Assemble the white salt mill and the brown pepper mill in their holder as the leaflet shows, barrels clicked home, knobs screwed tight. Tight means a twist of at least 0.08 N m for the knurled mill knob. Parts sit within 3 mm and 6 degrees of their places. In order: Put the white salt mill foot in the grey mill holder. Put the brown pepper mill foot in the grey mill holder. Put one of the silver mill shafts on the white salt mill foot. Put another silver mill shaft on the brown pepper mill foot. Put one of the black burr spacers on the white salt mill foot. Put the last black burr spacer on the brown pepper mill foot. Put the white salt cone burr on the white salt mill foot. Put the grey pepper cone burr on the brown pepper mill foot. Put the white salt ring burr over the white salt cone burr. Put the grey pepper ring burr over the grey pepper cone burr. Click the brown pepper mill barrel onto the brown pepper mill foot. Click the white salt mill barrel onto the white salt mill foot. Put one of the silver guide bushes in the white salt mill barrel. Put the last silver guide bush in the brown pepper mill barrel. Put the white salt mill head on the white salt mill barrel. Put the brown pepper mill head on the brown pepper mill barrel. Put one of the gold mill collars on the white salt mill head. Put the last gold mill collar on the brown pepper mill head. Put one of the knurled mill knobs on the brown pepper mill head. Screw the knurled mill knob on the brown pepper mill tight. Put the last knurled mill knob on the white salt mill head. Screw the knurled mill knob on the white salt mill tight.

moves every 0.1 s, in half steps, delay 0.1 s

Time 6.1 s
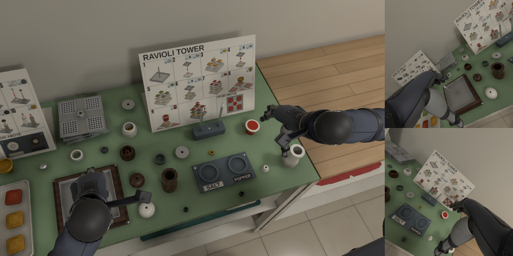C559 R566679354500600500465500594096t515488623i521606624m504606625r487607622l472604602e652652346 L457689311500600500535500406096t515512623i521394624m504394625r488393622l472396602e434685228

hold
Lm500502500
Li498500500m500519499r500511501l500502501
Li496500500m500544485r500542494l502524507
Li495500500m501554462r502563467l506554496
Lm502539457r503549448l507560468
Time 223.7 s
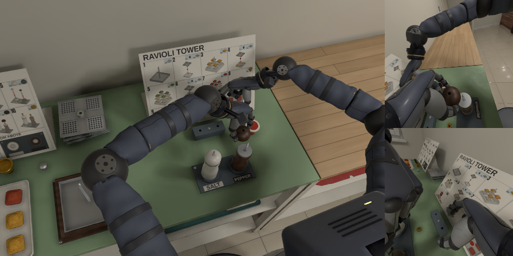C559 R546717402478589460413501549064t515507624i524586625m507586625r490540566l479540560e642671364 L551704371524594475428500431030t515485624i515424625m506455563r490458556l478458551e463653313

Lt500484498r500499499
L502500499
L508502491
L516504482498502501500
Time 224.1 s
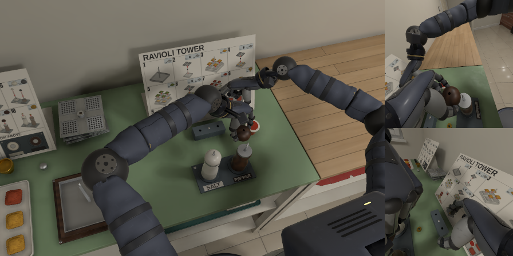C559 R546717402478589460413501549064t515507624i524586625m507586625r490540566l479540560e642671364 L551704371524594475428500431030t515485624i515424625m506455563r490457556l478458551e464652313

L518504478
L516502479501502502500
L514502483501502502500e507488502
L511502488500502500500e507488502
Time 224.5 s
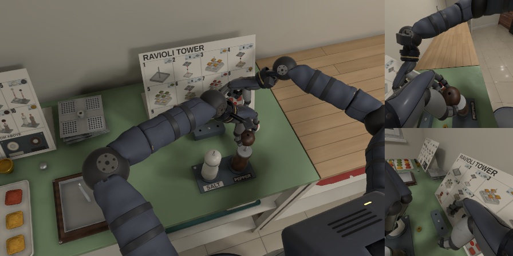C559 R546717402478589460413501549064t515507624i524586625m507586625r490540566l479540560e642671364 L555705367523594475427499432030t514485624i515424625m506455563r490457556l478458551e464651313

L506504492e504496502
L503506497
L500510500
L500510500
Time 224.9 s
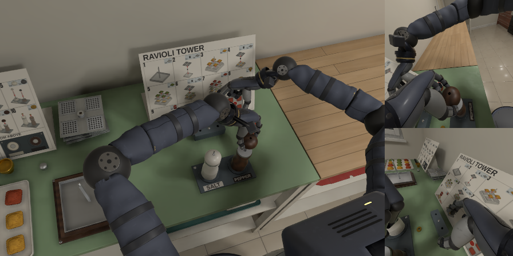C559 R546717402478589460413501549064t515507624i524586625m507586625r490540566l479540560e642672364 L556706365522594474427499432030t514485624i515424625m506455563r490457556l478458551e465650313

L500506500
hold
hold
L499506498
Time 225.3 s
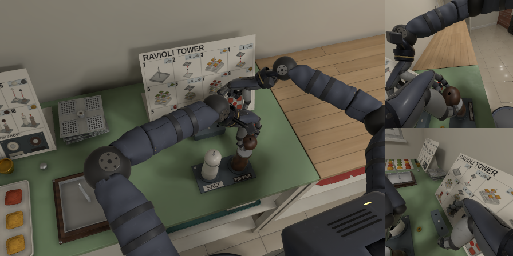C559 R546717402478589460413501549064t515507624i524586625m507586625r490540566l479540560e642672364 L556707365522594474427499432030t514485624i515424625m506455563r490457556l478458551e465651313

L499514498498500501500
L500518500
L500518500
L500516500
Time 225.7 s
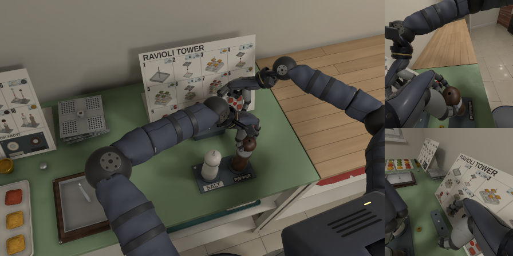C559 R546717402478589460413501549064t515507624i524586625m507586625r490540566l479540560e642672364 L556710365522594474427498432030t514485624i515424625m506455563r490457556l478458551e465652314

L499512498
L500506500
L500502500
hold
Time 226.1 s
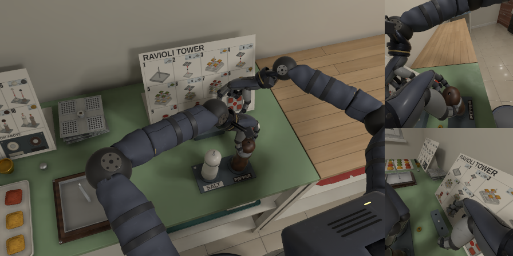C559 R546717402478589460413501549064t515507624i524586625m507586625r490540566l479540560e642672364 L556713365522594474427498432030t514485624i515424625m506455563r490457556l478458551e465654314

hold
L500512500
L499526498
L499528498
L500522500
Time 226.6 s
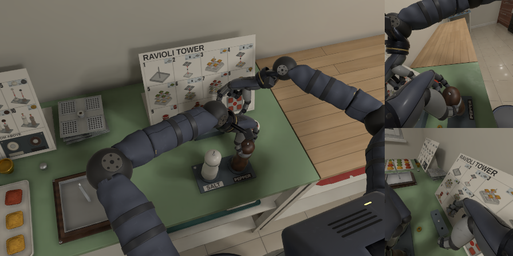C559 R546717402478589460413500549064t515507624i524586625m507586625r490540566l479540560e642672364 L556715365522594474427498432030t514485624i515424625m506455563r490457556l478458551e465655315

L500512500
L502504499
hold
hold
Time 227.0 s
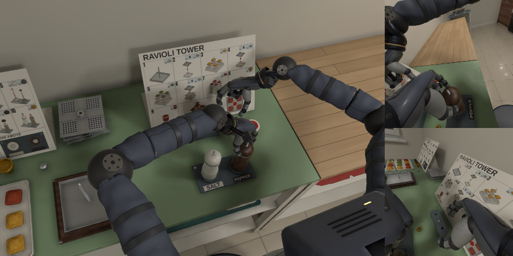C559 R546717402478589460413501549064t515507624i524586625m507586625r490540566l479540560e642672364 L556718365522594474427498432030t514485624i515424625m506455563r490457556l478458551e465657315

Lt501488498i502511499
Lt500496500i500504500
Lt500501500i500499500
Lt500503500i500499500
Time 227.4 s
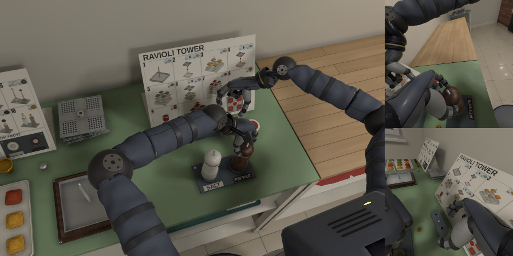C559 R546717402478589460413501549064t515507624i524586625m507586625r490540566l479540560e642672364 L556718365522594474427498432031t514485625i515423625m506455563r490457556l478458551e465657315

Lt500503500i500497500
Lt500504500i500496500
Lt500506500i500493500m500501505r500502504l500502504
Lm500502507l500501503
Lm500501507r500502507l501502506
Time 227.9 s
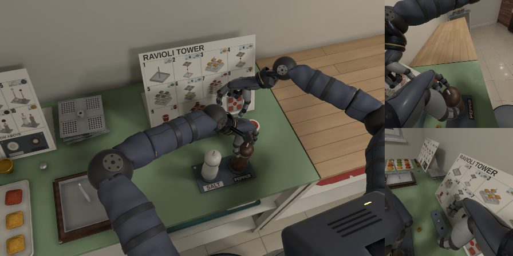C559 R546717402478589460413501549064t515507624i524586625m507586625r490540566l479540560e642672364 L556718365522594474427498432040t514491625i515416625m506456566r490458558l478460553e465657315

Lt501501500m500500506r500500504l501500503
L498498501t501500500r500500504l500500503
L494492505m500499503l500500502
L489482509r500500502
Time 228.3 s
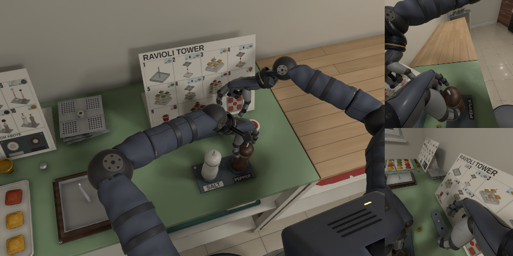C559 R546717402478589460413501549064t515507624i524586625m507586625r490540566l479540560e642672364 L556718365522594474427498432042t515493624i515414625m506457573r490459564l478460557e465657315

L486472514m500500501e497490497
L481464521r500501501l501500501e502484499
L478458526r500501501
L474454529
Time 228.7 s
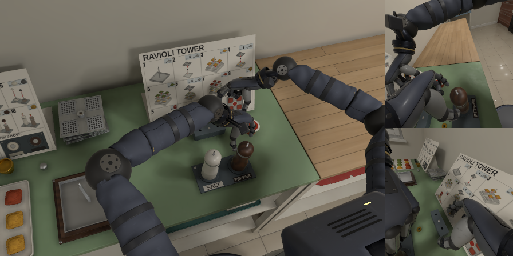C559 R546717402478589460413501549064t515507624i524586625m507586625r490540566l479540560e642672364 L552712369522594474427498432042t515493624i515414625m506456574r490460565l479461559e465655314

L476458525
L480468519
L489482512
hold
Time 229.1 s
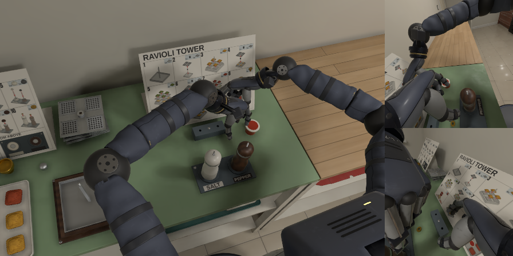C559 R546717402478589460413501549064t515507624i524586625m507586625r490540566l479540560e642672364 L548704374522594474427498432042t515493624i515414625m506457574r490460566l479461559e464654314

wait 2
Li500499500
Lt500502500i500496500
Lt500508500i500490500
Lt499514500i500485500
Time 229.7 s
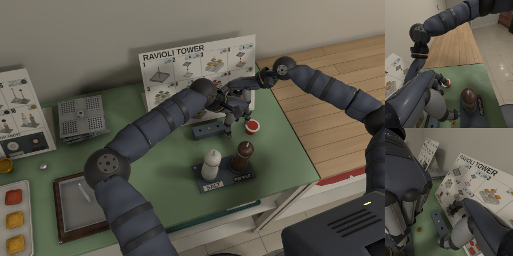C559 R546717402478589460413501549064t515507624i524586625m507586625r490540566l479540560e642672364 L548703374522594474427498432043t515493625i515413625m506457574r490460566l479461559e464654314

Lt500516498i501485498
Lt500511498
Li500496499
hold
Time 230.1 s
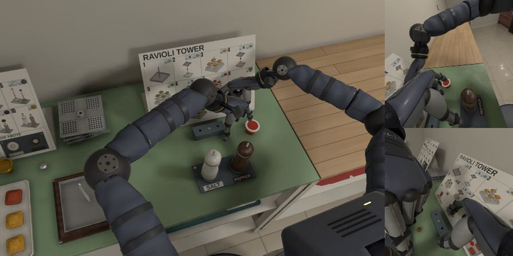C559 R546717402478589460413501549064t515507624i524586625m507586625r490540566l479540560e642672364 L548703374522594474427498432069t515510623i516396624m506457574r490460566l479461559e464654314

hold
R500484500 Lt500491501i500504501
R500470500 Lt500484501i500512502
R500464500 Lt500485498i500512501
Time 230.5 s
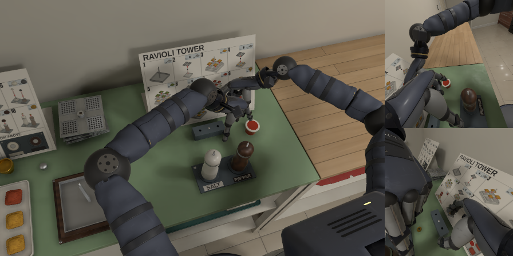C559 R546716402478589460413501549064t515507624i524586625m507586625r490540566l479540560e642671364 L548703374522594474427498432069t515510623i515395624m506457574r490460566l479461559e464654314

R500468497 L500502500500502500500t500488493i500513495
R500480500 L493516504503506503500t501488485i500512489
R500494500 L485536507507514505500t501490485i501513483
L477556513511520507500t501489490i501511488
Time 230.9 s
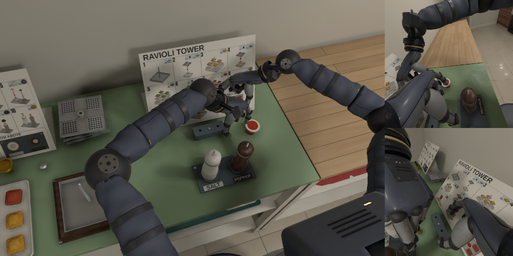C559 R546709402478589460413500549064t515507624i524586625m507586625r490540566l479540560e642669364 L547705374520594474425498434039t516490617i515415620m506457574r490460566l479461559e465655314

L471570518515524509500t500490496i501510494e502538506
L469580515518528509500t500495498i499498502e501544504
L470582514518530509500t501493498i500500498m500500498r500500498l500500499e504548505
R500500500 L472582513519530508500t501500500i501504499m500500499r499500500l500500501
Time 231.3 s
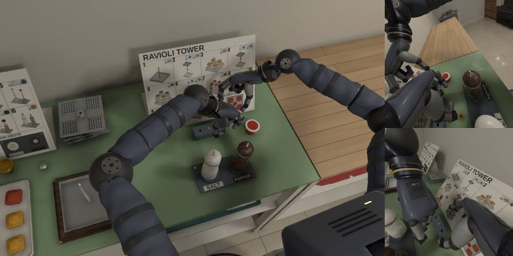C559 R546709402478589460413501549064t515507624i524586625m507586625r490540566l479540560e642668364 L541719378511598481415499448021t516478607i516426609m506457574r490460566l479461559e465663315

L473578512519528508500t500500501i500501498m500500501r500500501
L476570512518526506500t500503501i500501500m500500501r500500501
L479562509515524506500t500497499i500503499m500500499r500500499l500500499
L485550507512518505500t500499500i500503500m500499500r500499500l500501500
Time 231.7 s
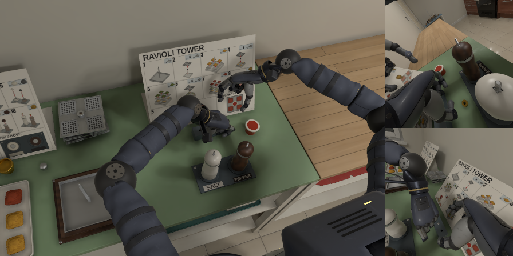C559 R546709402478589460413501549064t515507624i524586625m507586625r490540566l479540560e642669364 L535736381503600493406500467020t517477607i516427607m506457574r490460566l479461560e466675316

L491536505510512502500t500498499m500500499e504514502
L494518502506506501500t500502500m500500501r500500501e501504502
Lt500501500e500502500
hold
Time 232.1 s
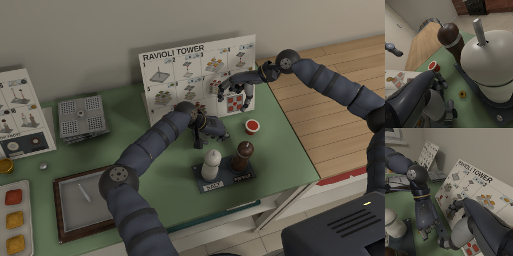C559 R546709402478589460413501549064t515507624i524586625m507586625r490540566l479540560e642669364 L532745383500600499403500477017t517475606i517430607m506456574r490459566l479461560e467679316

hold
L503516487
L507532476
L505538475
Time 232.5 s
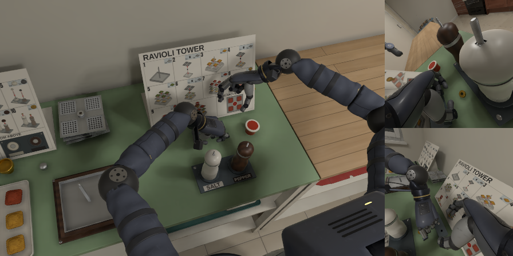C559 R546709402478589460413501549064t515507624i524586625m507586625r490540566l479540560e642668364 L532746382500600500403500477018t517476606i517430607m506456574r490460566l479461560e466680315

L503536479
L503532487
L501524494
L500512500
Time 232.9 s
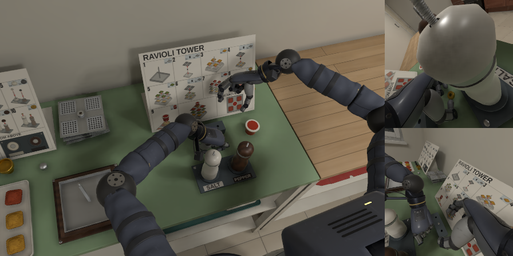C559 R546709402478589460413501549064t515507624i524586625m507586625r490540566l479540560e642669364 L533754377500600500403500477018t517476606i517430607m506456574r490460566l479461560e465684313

hold
hold
hold
Lt500495500i500505500
hold
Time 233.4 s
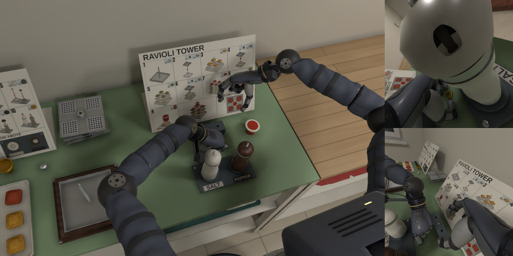C559 R546709402478589460413501549064t515507624i524586625m507586625r490540566l479540560e642668364 L533755377500600500403500477018t517476606i517430607m506456574r490460566l479461560e465685313

Li501505500
Li501505500
Li501505500
Lt500498500i500505500
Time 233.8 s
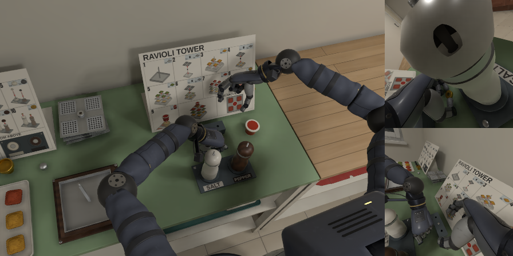C559 R546709402478589460413501549064t515507624i524586625m507586625r490540566l479540560e642668364 L533755377500600500403500477010t517471606i518437608m506456574r490460566l479461560e465685313

Lt500497500i500505500
Lt501500500i500501500
Lt501499499i501502498m500500499r500500498l500499498
Lt501497498i501503497m500500497r500500497l501500497
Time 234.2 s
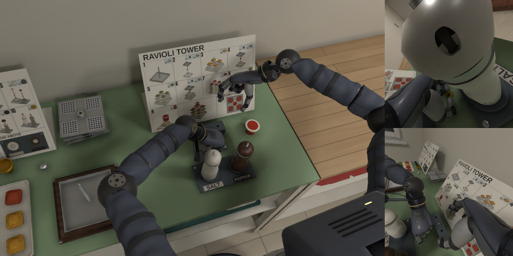C559 R546709402478589460413501549064t515507624i524586625m507586625r490540566l479540560e642668364 L533755377500600500403500477008t517471606i518439608m506456574r490460566l479461560e465685313

L500494500t500496498i500504498r500500497l501500497
L500482500t500497499i500504499m500500497r500500497l501500497
L499468498m500500497r500500497
L499456496i501505498m500500497r500500497l500500498e487470497
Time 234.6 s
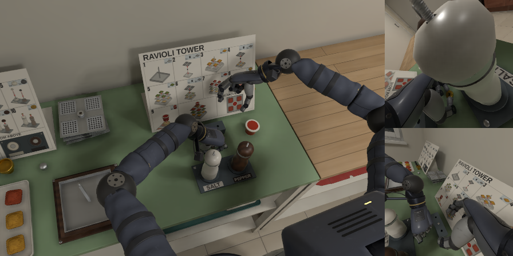C559 R546709402478589460413501549064t515507624i524586625m507586625r490540566l479540560e642669364 L533753377500600500403500477006t518469606i518439608m506456571r490460562l479461556e465684313

L499444493m500500497r500500497l500499498e485460497
L497434487e481454495
L496422483t499498498m500500497r500499498l500499498
L496412480
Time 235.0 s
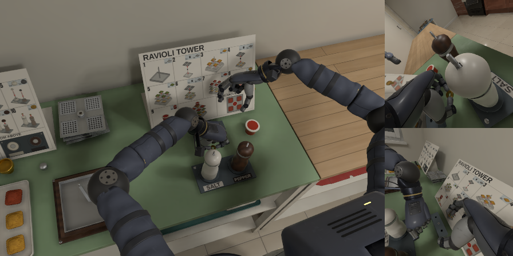C559 R546709402478589460413501549064t515507624i524586625m507586625r490540566l479540560e642669364 L533740375500600500403500477006t518469607i518439608m506456567r490460559l479460554e462676313

L494408477
Re498500501 L494408474m500499499r499499499l500499499e479446484
L494414471e479448481
L493426467e481454480
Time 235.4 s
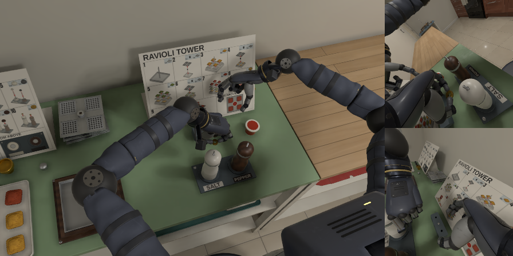C559 R546709402478589460413501549064t515507624i524586625m507586625r490540566l479540560e642669364 L532720370500600500403500477006t517469606i518439608m506456565r490459558l478459552e456665309

L492442462
L491458461
L490474462
L491490466
